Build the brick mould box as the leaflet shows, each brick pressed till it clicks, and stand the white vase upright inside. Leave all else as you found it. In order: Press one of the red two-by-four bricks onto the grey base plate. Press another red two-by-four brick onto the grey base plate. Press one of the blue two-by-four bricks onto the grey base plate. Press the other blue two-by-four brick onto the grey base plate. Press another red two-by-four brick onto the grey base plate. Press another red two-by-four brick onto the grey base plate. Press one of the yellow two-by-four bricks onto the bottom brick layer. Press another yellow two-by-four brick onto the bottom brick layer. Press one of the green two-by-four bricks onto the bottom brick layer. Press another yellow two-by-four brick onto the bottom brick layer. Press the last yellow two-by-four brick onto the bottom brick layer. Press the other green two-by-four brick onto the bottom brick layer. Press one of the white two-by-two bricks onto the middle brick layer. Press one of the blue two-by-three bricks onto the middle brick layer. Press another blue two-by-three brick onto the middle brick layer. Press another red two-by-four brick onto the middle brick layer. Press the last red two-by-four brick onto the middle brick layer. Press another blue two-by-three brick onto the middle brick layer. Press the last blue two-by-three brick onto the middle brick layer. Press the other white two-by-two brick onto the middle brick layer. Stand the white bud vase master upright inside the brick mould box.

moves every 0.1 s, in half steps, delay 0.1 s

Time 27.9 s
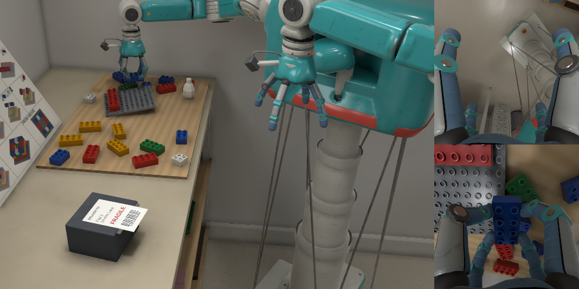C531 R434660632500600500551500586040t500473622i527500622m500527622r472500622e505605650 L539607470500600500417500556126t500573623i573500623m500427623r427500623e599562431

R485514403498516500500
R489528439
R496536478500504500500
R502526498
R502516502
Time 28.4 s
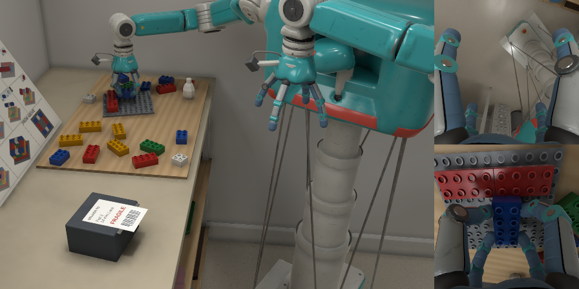C531 R432666615499600499559501580040t500473622i527500622m500527622r472500622e498611644 L540606470500600500417500556126t500573623i573500623m500427623r427500623e599562431

R500512502
hold
hold
R501498508497498496500
R501488516
R502494536499494494500
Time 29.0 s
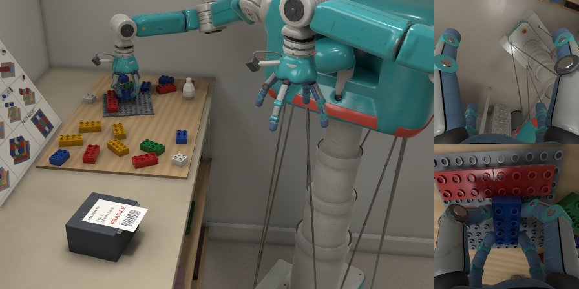C531 R432666615499600499559501581040t500473622i527500622m500527622r472500622e498612644 L540607470500600500417500556126t500573623i573500623m500427623r427500623e599562431

R505504548501490492500
R503514540501492494500
R502516524
R502512510e504510497
R503506504e502510498
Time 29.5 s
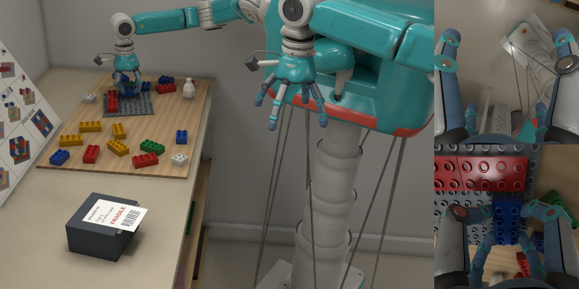C531 R432669624503600500555499584040t500473622i527500622m500527622r472500622e500610645 L539606470500600500417500556126t500573623i573500623m500427623r427500623e599562431

Re500506498
hold
hold
hold
R491502497503500504500
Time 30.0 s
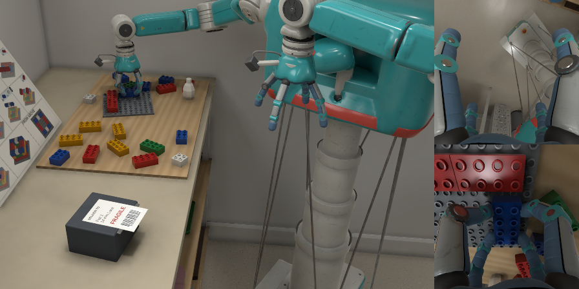C531 R433669624503600500555499584040t500473622i527500622m500527622r472500622e500611645 L539606470500600500417500556126t500573623i573500623m500427623r427500623e599562431

R483506497503500506500
R487510498
R496518499
R500522500500500500500
R500526500
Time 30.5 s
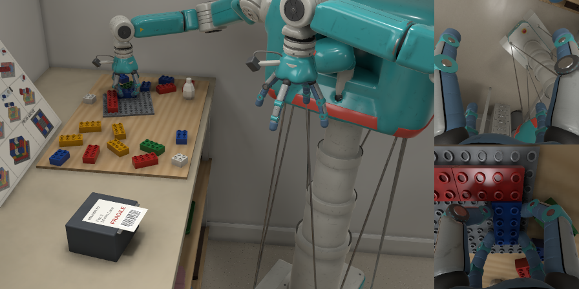C531 R430670624500600501555499583040t500473622i527500622m500527622r472500622e498612644 L540606470500600500417500556126t500573623i573500623m500427623r427500623e599562431

R500526500
R500522500
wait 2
R500510500t500515494i478500491m500477491r522500491
R500500500t500500501i499500500m500499500r501500500
R500496500t500499500i501500500m500501500r499500500
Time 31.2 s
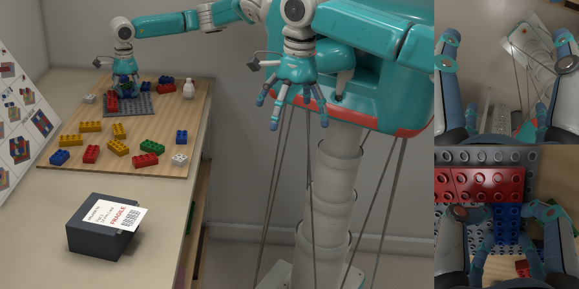C531 R430671624500600501555499583041t500473622i527500622m500527622r472500622e499612644 L540607470500600500417500556126t500573623i573500623m500427623r427500623e599562431

R500492502t500498500i502500500m500502500r498500500
R499470504t500497500i503500500m500503500r497500500
R496448511500504500500t500501500i499500500m500499500r501500500
R489452539500528500500t500493500i507500500m500508500r493500500
R480470571500552500500t500493500i508500500m500508500r493500500e496494501
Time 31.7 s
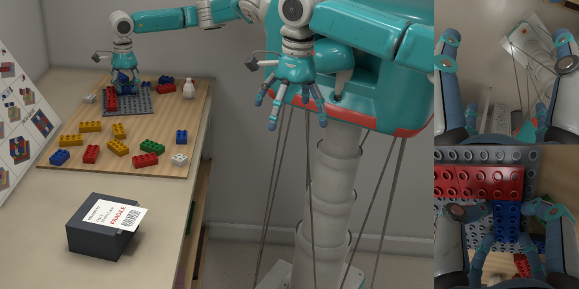C531 R430665625501600501556499583048t500469623i531500623m500531623r469500623e498609645 L539606470500600500417500556126t500573623i573500623m500427623r427500623e599562431

R478484579500566500500
R477490577500572502500
R479492575500572502500t500498500
R479494575500570500500
R479498573500564500500
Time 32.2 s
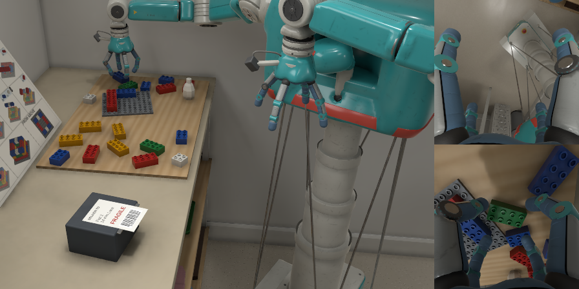C531 R424660645500600500593500536063t500462623i539500623m500538623r462500623e496607645 L539606470500600500417500556126t500573623i573500623m500427623r427500623e599562431

R482502566502554500500
R485506550502538502500
R490510534502520502500
R495506519500508500500
hold
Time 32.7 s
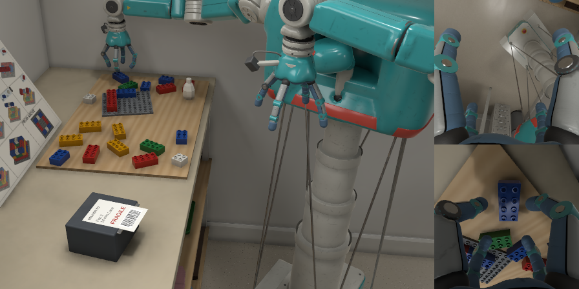C531 R419662660500600500600500493064t500461623i539500623m500539623r462500623e489605641 L539606470500600500417500556126t500573623i573500623m500427623r427500623e599562431

hold
R502500500
hold
hold
hold
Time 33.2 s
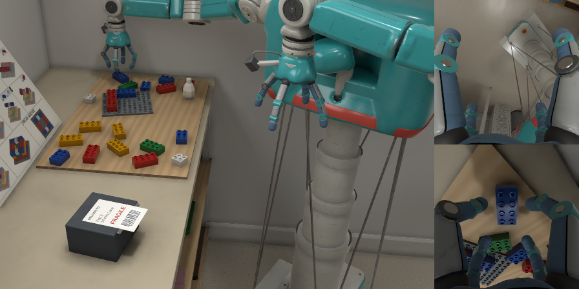C531 R419662661500600500600500493064t500461623i539500623m500539623r462500623e488604641 L539606470500600500417500556126t500573623i573500623m500427623r427500623e599562431

hold
R500500502
hold
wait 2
R500512500
R498528500500500502500e496520489
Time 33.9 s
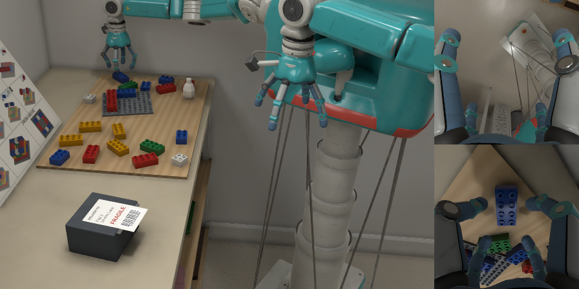C531 R419664661500600500600500493064t500461623i539500623m500539623r462500623e488605640 L539606470500600500417500556126t500573623i573500623m500427623r427500623e599562431

R498538502
R498536500t500504500i496500500m500496500r504500500
R500526500m500495500
R502512502t500504500i496500500r504500500
R502504502t500504500i496500500m500495500r504500500
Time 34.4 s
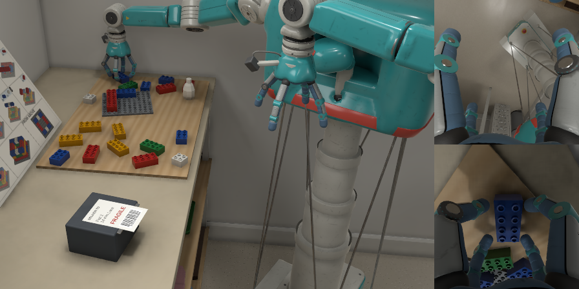C531 R419672661500600500600500493058t500465623i536500623m500536623r465500623e486609638 L539607470500600500417500556126t500573623i573500623m500427623r427500623e599562431

Rt500504500i496500500m500495500r504500500
Rt500504500i496500500m500495500r504500500
Rt500504500i496500500m500495500r504500500
Rt500504500i496500500m500495500r504500500
R500494500t500504500i496500500m500500499r499500500
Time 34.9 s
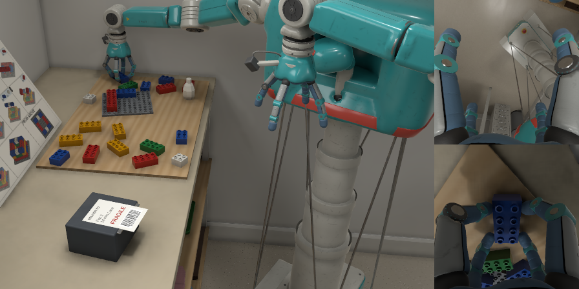C531 R419672661500600500600500493046t500470623i531500623m500530623r469500623e486609637 L539606470500600500417500556126t500573623i573500623m500427623r427500623e599562431

R501478496t500505499i493500498m500492497r507500498
R504460487500496500500t500516494i476500491m500475489r525500490
R512448465500486500500t500526486i463500479m500462478r538500478
R520444440500474500500t500529483i461500475m500460474r540500474
R525456422500462500500t500528484r539500475e538506521
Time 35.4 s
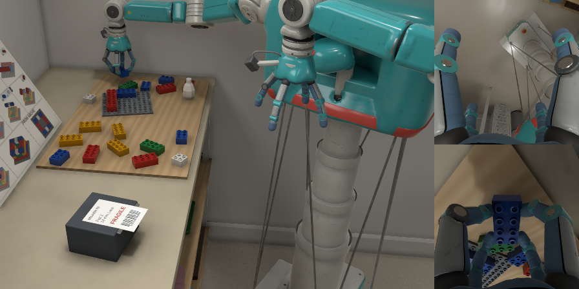C531 R420663656499600501600501500040t500473622i528500622m500527622r472500622e490607641 L539606470500600500417500556126t500573623i573500623m500427623r427500623e599562431

R527474414498454500500t500527485
R526484410498450500500
R526490410500448498500
R527494412500446498500
R527498412498446500500
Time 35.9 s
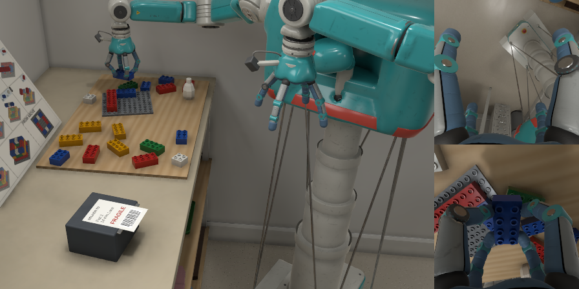C531 R428658632500600501590500544040t500474622i528500622m500527622r472500622e498608645 L539606470500600500417500556126t500573623i573500623m500427623r427500623e599562431

R527502412498448500500e499510496
R526506410500450500500e492512491
R526514410500456500500e490514488
R523524416498466500500
R515534448498480498500
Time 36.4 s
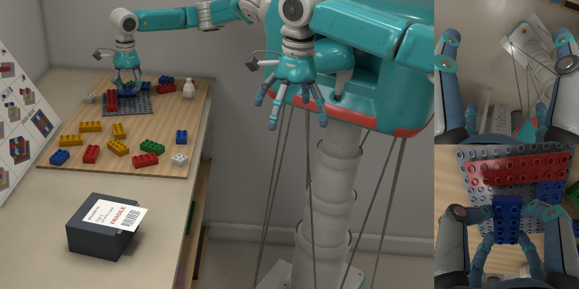C531 R435661607499600500561500580040t500474622i528500622m500527622r472500622e497610644 L539606470500600500417500556126t500573623i573500623m500427623r427500623e599562431

R507538481
R502526498500500500500
R500510502
R500502502
hold
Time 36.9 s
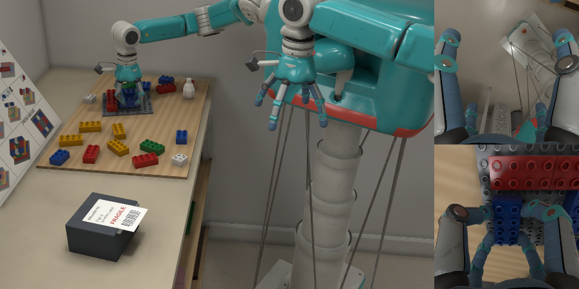C531 R436668602500600500556500583040t500474622i528500622m500527622r472500622e496614642 L539606470500600500417500556126t500573623i573500623m500427623r427500623e599562431

hold
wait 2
R493500497500498502500
R489504496
R491510497500498502500
R498512500
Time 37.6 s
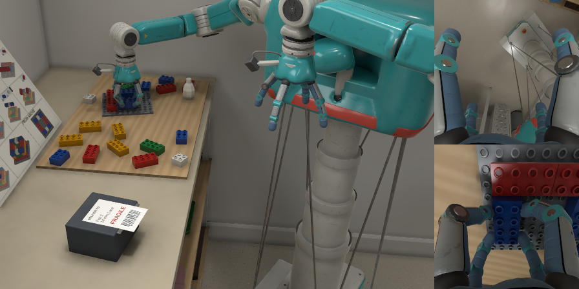C531 R435669601498600500555501584040t500474622i528500622m500527622r472500622e496614641 L539607470500600500417500556126t500573623i573500623m500427623r427500623e599562431

R500514500
R500516500i462501475m499461475r539501475
R500522500
R500526500500500498500
R500522500
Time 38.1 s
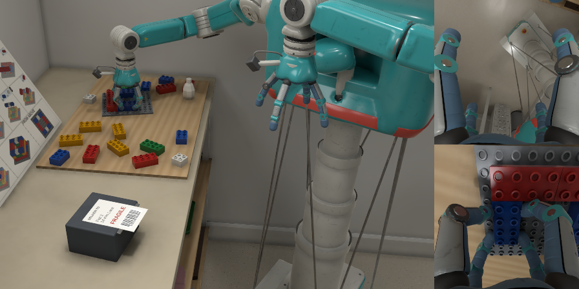C531 R434671601498600500555501584040t500474622i528500622m500527622r472500622e495615641 L540606470500600500417500556126t500573623i573500623m500427623r427500623e599562431

hold
hold
R500510500t500514494i478500491m500477490r522500491
R502500500t500500501i499500500m500499500r501500500
R502496500t500499500i501500500m500501500r499500500
R500492500t500498500i502500500m500502500r497500500
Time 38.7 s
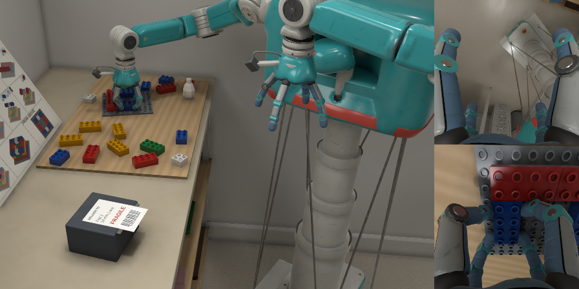C531 R434671601499600500555500584043t500472622i529500622m500528622r471500622e495615641 L539607470500600500417500556126t500573623i573500623m500427623r427500623e599562431

R500476500t500497499i503500500m500503500r497500500
R500462500
R502470502r498500500
R502488502t500499500i501500500m500502500
Rt500498501i501500500m500502500r498500500
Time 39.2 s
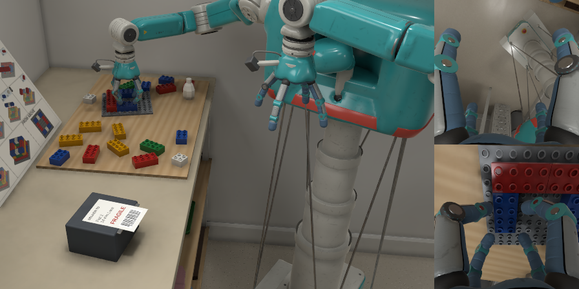C531 R435665601499600500555500584049t500469622i532500623m500532623r468500622e495612642 L539606470500600500417500556126t500573623i573500623m500427623r427500623e599562431

Rt500497501i502500500m500503500
Rr498500501
Rt500493502i511500502m500507502r492500502
Rt500483504i525500503m500518504r471500502
Rt500472503i547500495m500530502r455500496
Rt500469499i548500489m500532499r448500486
Ri537500485m500523496r468500488
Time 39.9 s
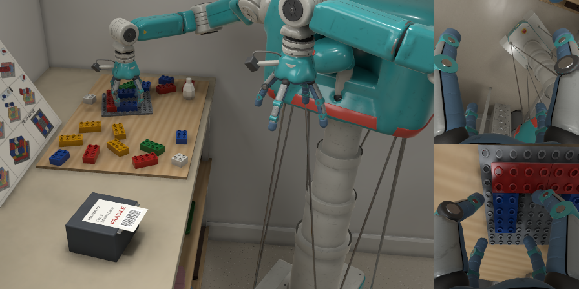C531 R435665601499600500555500584085t500451626i556500626m500549626r443500625e495612642 L539606470500600500417500556126t500573623i573500623m500427623r427500623e599562431

Rt500486497i521500487m500513497r483500491
Rr490500492
Rt500498499i506500495
R503496504t500505500m500495500
R514484520500504502500t500513500m500488500e518500511
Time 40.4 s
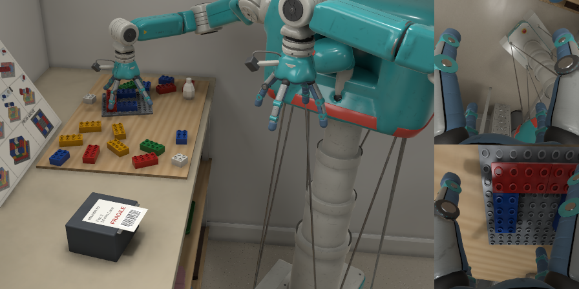C531 R435665601499600500555500584126t500427623i593500612m500573623r407500611e495612642 L539606470500600500417500556126t500573623i573500623m500427623r427500623e599562431

R529472539503508504500t500512500m500488500e539494523
R549474566505516505500t500510499m500489499e568488537
R565480588505524507500t500507500i501500499m500489500e593486542
R572488597508528509500t500505500m500489500e604488538
R570494595510528508500t500505500m500488500e605492528
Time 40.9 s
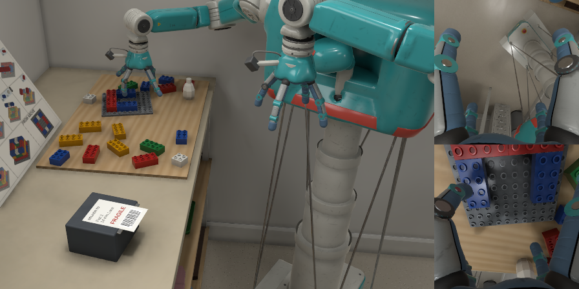C531 R444660615495600504564501577101t500442623i596500609m500557623r407500611e509610649 L539606470500600500417500556126t500573623i573500623m500427623r427500623e599562431

R565500588507526507500t500506500m500490500e599514508
R557504577507522505500t500507500m500495500e587522496
R543510557505514503500t500508500m500497500e563522491
R527512538502506502500t500499500m500498500e540526487
R513508518502502500500t500505500i499500500m500485498r498500498e518520489
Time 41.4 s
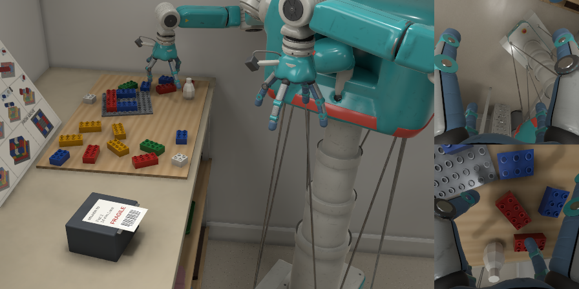C531 R460661637490599512579501561080t500451623i595500610m500545623r407500611e534612652 L539606470500600500417500556126t500573623i573500623m500427623r427500623e599562431

Rt500499500i501500499m500499500r497500497
Rt500504500
Rt500503500i502500498r498500498
Ri503500497
Ri503500497
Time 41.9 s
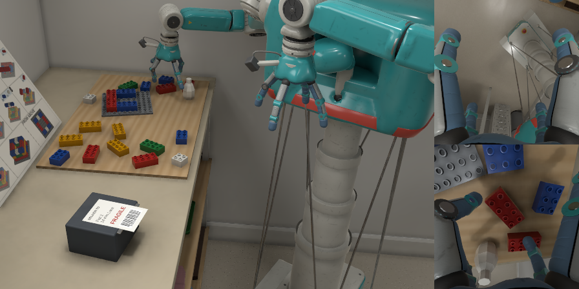C531 R462662640490599513580500560074t500455624i594500611m500543623r408500612e537615650 L539606470500600500417500556126t500573623i573500623m500427623r427500623e599562431

R498506500i502500498r498500498
R496520503r498500498
R496532503
R498538500i502500498
R500532500t500505500i504500497m500495500r494500495
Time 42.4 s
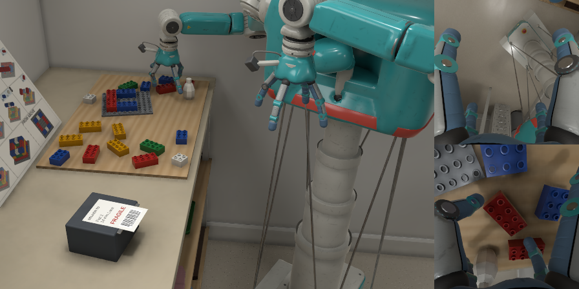C531 R461667640490599513580500560074t500456624i592500612m500543623r410500614e537616649 L539606470500600500417500556126t500573623i573500623m500427623r427500623e599562431

R502520502
R502508500t500505500m500495500
Rt500506500m500495500
Rt500506500m500495500
Rt500506500m500495500
Rt500512496i498500501m500482495r501500501
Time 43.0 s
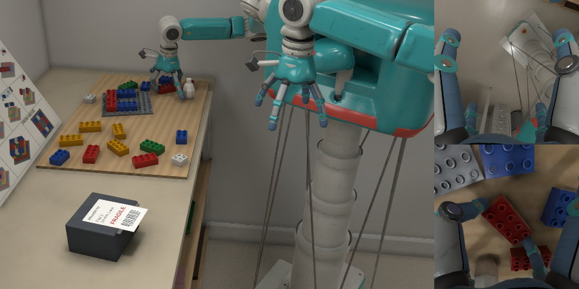C531 R462672640490599513580500560061t500464624i596500609m500538624r404500609e537619648 L539606470500600500417500556126t500573623i573500623m500427623r427500623e599562431

Rt500523491i496500503m500466486r503500503
R500486502t500532484i495500504m500455474r506500505
R500466502t500531485i495500504m500456476r507500505
R495450497498494500500t500531485i495500504m500455475r506500504
R488442490498484500500i495500504r505500504e486480513
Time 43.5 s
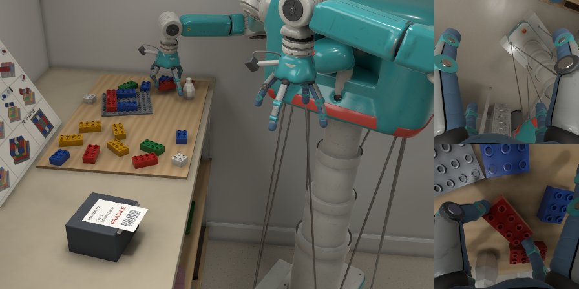C531 R461667640490599513580500561057t500466623i591500613m500537623r410500614e537617649 L539606470500600500417500556126t500573623i573500623m500427623r427500623e599562431

R480450481500466500500i494500504r506500504e480478512
R473474474500444500500e476492504
R468492471500430500500i494500504e475508496
R470500471500426500500i494500503r504500502e476500500
R470500471500426500500i494500503r504500502e474488505
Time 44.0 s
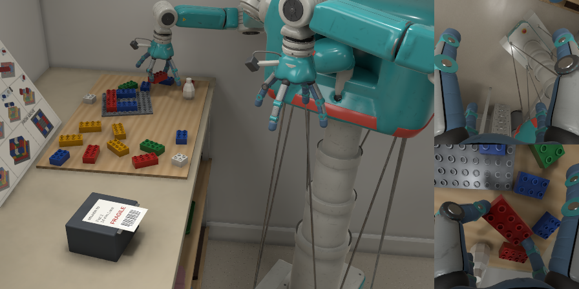C531 R455659633486599507544500590057t500466623i584500618m500537623r417500618e531614651 L539607470500600500417500556126t500573623i573500623m500427623r427500623e599562431

R471502473500426500500i495500503r505500502e473506495
R468506469498428500500i495500502r504500502e470514491
R466510468498430500500r504500502e465502496
R471518475500446502500e469498497
R485530486500474502500e484510493
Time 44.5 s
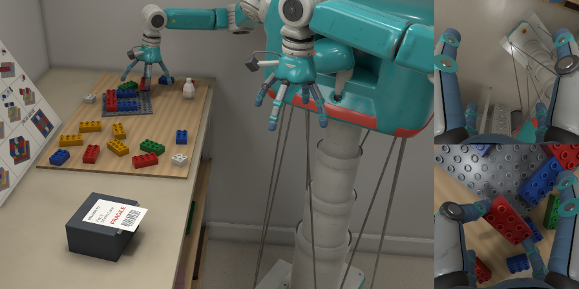C531 R446661625485599496478500598057t500466623i575500622m500537623r423500621e523614650 L539607470500600500417500556126t500573623i573500623m500427623r427500623e599562431

R497532494
R500518500
R500506502
hold
hold
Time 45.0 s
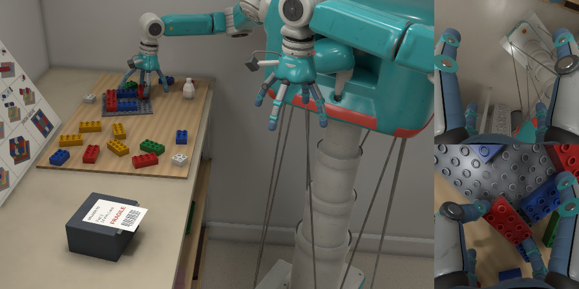C531 R445667624484599495472500596057t500466623i575500622m500537623r424500622e521616649 L539606470500600500417500556126t500573623i573500623m500427623r427500623e599562431

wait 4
R502496500
hold
R500498500
hold
hold
R493502497502498500500
R487506494502496502500
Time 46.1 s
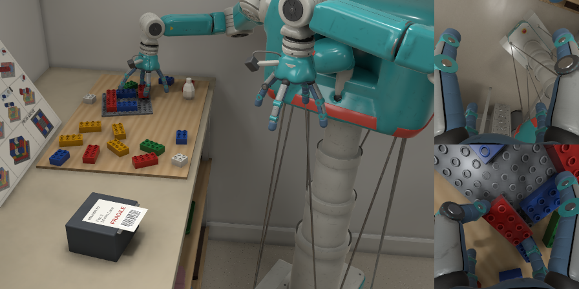C531 R444667623485599496472500596057t500466623i575500622m500537623r424500622e520616649 L539606470500600500417500556126t500573623i573500623m500427623r427500623e599562431

R491510496
R498512500
R500508502
hold
R500502500
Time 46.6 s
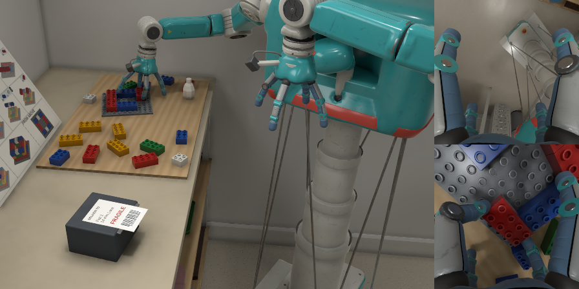C531 R443670623484599496471499596057t500466623i575500622m500537623r424500622e519617648 L539606470500600500417500556126t500573623i573500623m500427623r427500623e599562431

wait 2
Rt500517495m500474492
R500500500t500499500m500499500
R500496500t500498500m500501500
R500492500t500498500m500502500
R500480500t500497500m500503500
R500470500t500505499i521500487m500492499r480500487
R500478502502502500500t500518495i517500490m500474492r484500490
Rt500529489i509500495m500459482r491500495
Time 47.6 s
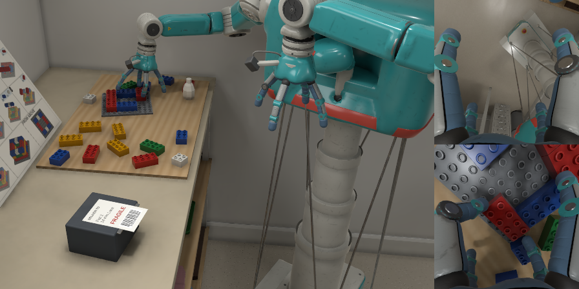C531 R443666623484599496471499596063t500463623i578500620m500539623r421500620e519615649 L539606470500600500417500556126t500573623i573500623m500427623r427500623e599562431

R500498500500502500500t500499501i508500494m500501501r492500493
R500498500498504500500t500496505m500506506r494500495
Rt500493506m500511509
R500498500500504500500t500501502
Rt500506500m500497501
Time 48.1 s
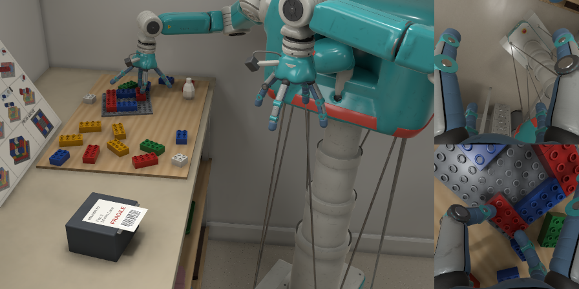C531 R443665623484599497473499596036t500474623i596500609m500524622r405500609e519615649 L539606470500600500417500556126t500573623i573500623m500427623r427500623e599562431

R500498500500502498500t500509500m500496500
R498498502500504498500t500506500m500496500
Rt500505500m500495500
R500498500500502500500t500505500m500495500
R500498500500504500500t500505500m500495500
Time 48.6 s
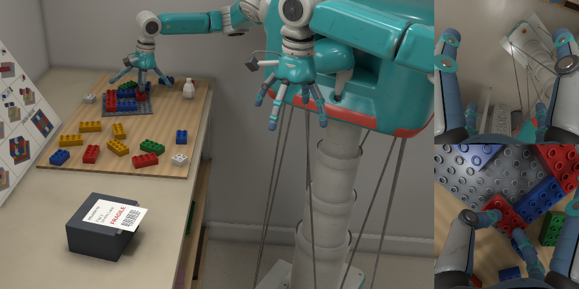C531 R442665623485599497476499597022t500483623i596500609m500519623r404500609e518615649 L539606470500600500417500556126t500573623i573500623m500427623r427500623e599562431

R500500500t500505500m500495500
R500500500500502500500t500505500m500495500
R500498500500504500500t500505500m500495500
Rt500505500m500495500
R500498500500502500500t500505500m500495500
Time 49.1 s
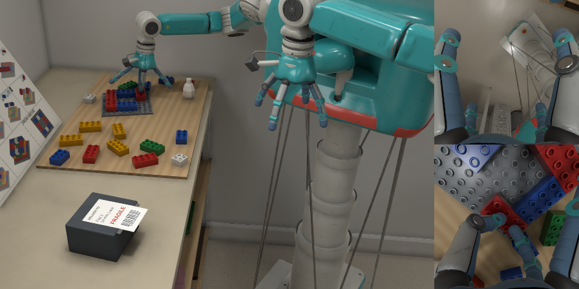C531 R442666623485599498480499598007t500492623i596500609m500512623r404500609e518615649 L539606470500600500417500556126t500573623i573500623m500427623r427500623e599562431

R500498500500504500500t500505500m500495500
Rm500494500
R498500500500502500500m500494500
R498502500t500512493i499500501m500483490r502500502
R500508500t500522484i497500503m500471476r505500504
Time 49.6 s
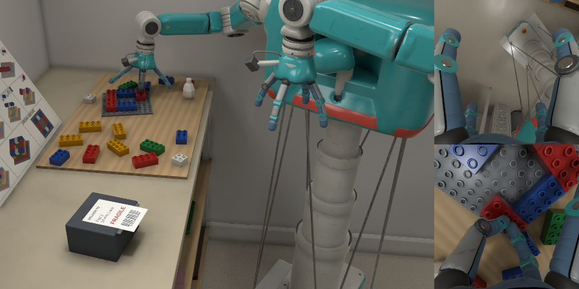C531 R442665623485599498482499598000t500496624i596500609m500506624r404500609e518616649 L540606470500600500417500556126t500573623i573500623m500427623r427500623e599562431

R500514502t500523482i495500504m500469473
R500520502t500528475i493500505m500462460r505500504e505516493
R500526500i495500504m500463461r505500504
R500532500i495500504m500463462r505500504
Ri494500504r506500504
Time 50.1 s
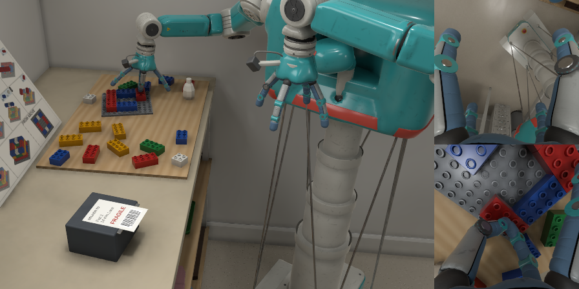C531 R442667623483599498482499598000t500498622i590500614m500504622r410500613e518617648 L540606470500600500417500556126t500573623i573500623m500427623r427500623e599562431

R500528500m500464463r506500504
Rr506500504
Ri495500503r506500503
Ri495500503
Ri495500503
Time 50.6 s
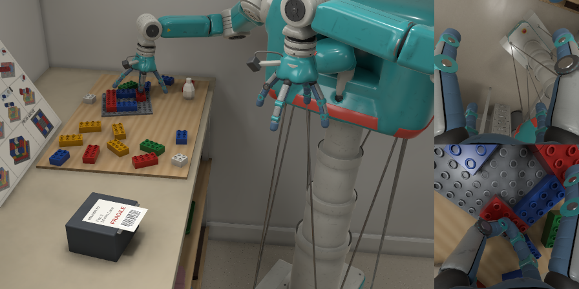C531 R442667623483599499482498598000t500498622i583500618m500504622r418500619e518618648 L540606470500600500417500556126t500573623i573500623m500427623r427500623e599562431

R500532500r504500502
R500534500r504500502
R500536500
hold
hold
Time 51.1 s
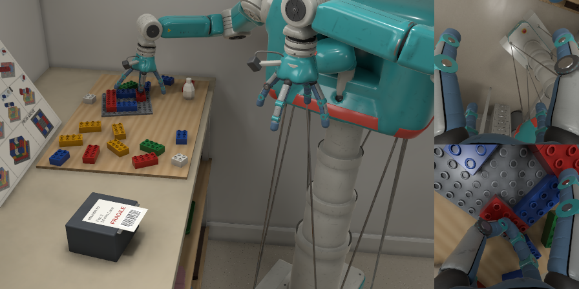C531 R442667623483598499482498598000t500499622i579500621m500504622r424500622e518618648 L540606470500600500417500556126t500573623i573500623m500427623r427500623e599562431

R498538500
hold
R498540500
R498542500
Rm500464464
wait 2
R498520500t500523480i501500499m500466470r498500499
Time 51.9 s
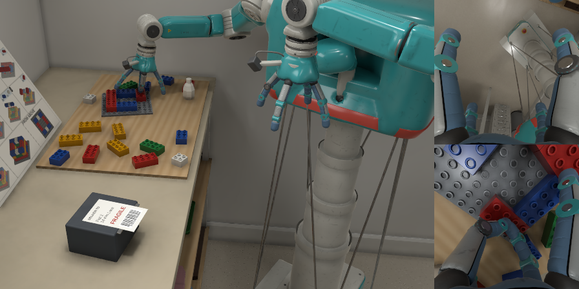C531 R442668623482598499482498598000t500499622i579500621m500505621r424500622e518618648 L540606470500600500417500556126t500573623i573500623m500427623r427500623e599562431

R498502500t500510491i508500495m500481486r490500495
R498492500t500494499i511500493m500501499r488500493
R502484502498502498500t500488501i515500490m500510502r486500491
R512474508498510500500r489500492
R523468516500524500500t500494501i508500493m500507502r490500493
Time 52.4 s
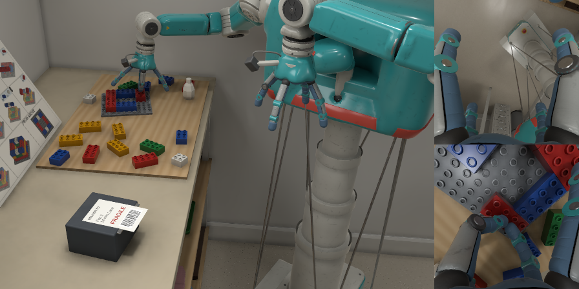C531 R442665623485599498483500599004t500491622i591500613m500508622r412500615e518616648 L539606470500600500417500556126t500573623i573500623m500427623r427500623e599562431

R537474524500546500500t500490501m500511501e535504502
R544482529500568500500t500484500m500516500r496500497e544518494
R546488530500578500500i502500498e541524491
R544492529500580500500t500491500i502500498e537524489
R541494527502580500500i502500498e532524486
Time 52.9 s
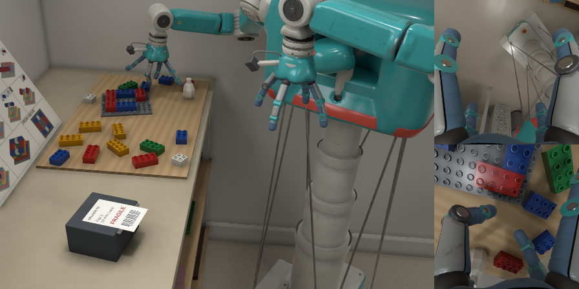C531 R453660630485599506538500593039t500473623i593500611m500525623r404500608e527618648 L539607470500600500417500556126t500573623i573500623m500427623r427500623e599562431

R541494525502580500500e525524483
R541496525500580500500i502500498e525516489
R540496527500580500500i504500496e524500500
R540496527500580500500e523494502
R541498527500580500500e523492502
